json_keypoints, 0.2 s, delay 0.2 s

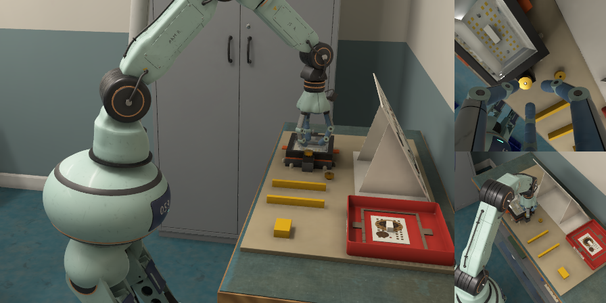R 443 263 111, 0 2 -100, 40 -92 -1, 40, tips 0 -28 147, 24 14 147, -24 14 146. Base. Camera 509 -1284 617, -19 92 -33, 98 20 1
{"arm": {"points": [443.0, 260.9, 231.5, 431.6, 290.2, 111.9, 455.2, 235.4, 111.1], "thumb": [0.0, -27.9, 146.6], "index": [24.0, 14.0, 146.5], "middle": [-24.1, 14.0, 146.5]}, "base": [0.0, 0.0, 0.000]}

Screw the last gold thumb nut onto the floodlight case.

{"arm": {"points": [455.0, 251.7, 233.2, 426.0, 263.9, 113.6, 482.1, 243.0, 112.8], "thumb": [0.0, -28.0, 146.6], "index": [24.3, 13.5, 146.5], "middle": [-23.8, 13.9, 146.8]}}
